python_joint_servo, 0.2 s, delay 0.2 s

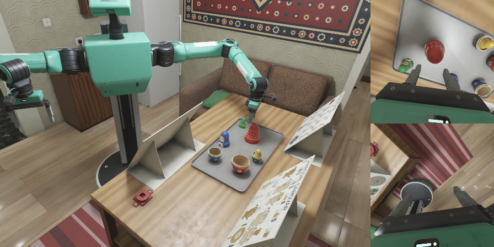R joints 117 71 -103 117 -76 98 -134, 474 -368 334, 0 0 -100, 0 -100 0, 110. L joints 78 93 -90 96 -90 78 -131, 432 653 141, 0 0 -100, 72 -70 0, 59. Torso joints 609. Base. Camera 1390 -51 860, -79 26 -56, 30 95 2
right.servo_j([2.048, 1.235, -1.794, 2.048, -1.327, 1.702, -2.330])
right.gripper.move(0.110)
left.servo_j([1.365, 1.629, -1.567, 1.676, -1.579, 1.370, -2.294])
left.gripper.move(0.059)
torso.move(0.609)
base.move(0.000, 0.000, 0.000)

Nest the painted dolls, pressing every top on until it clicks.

right.servo_j([2.040, 1.236, -1.799, 2.051, -1.335, 1.692, -2.331])
left.servo_j([1.426, 1.820, -1.729, 1.773, -1.595, 1.273, -2.388])
torso.move(0.614)
